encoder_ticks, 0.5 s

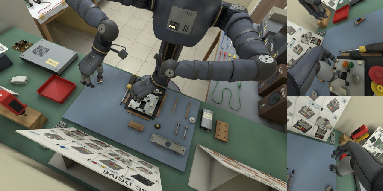R joints 110 59 -109 120 61 -84 93, 520 -284 164, 0 1 -100, 87 -50 -1, 20, tips 15 30 124, 24 64 125, 6 65 125, -10 40 66, -21 39 60. L joints 93 17 -103 101 70 -45 33, 482 -94 82, 1 1 -100, -48 88 0, 17, tips 15 -25 124, 15 -69 125, 6 -44 74, -10 -40 66, -21 -40 59. Torso joints 654. Camera 869 -32 708, -54 -6 -84, -26 96 10
3302,2721,804,3415,2743,1095,3105,20,15,30,124,24,64,125,6,65,125,-10,40,66,-21,39,60,3104,2241,874,3201,2843,1540,2421,17,15,-25,124,15,-69,125,6,-44,74,-10,-40,66,-21,-40,59,654

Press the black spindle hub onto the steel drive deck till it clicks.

3299,2721,803,3415,2740,1096,3107,20,15,29,124,24,64,125,6,64,126,-10,41,66,-21,39,59,3096,2361,866,3232,2680,1465,2693,17,15,-24,124,15,-69,125,6,-44,74,-10,-40,66,-21,-39,59,657
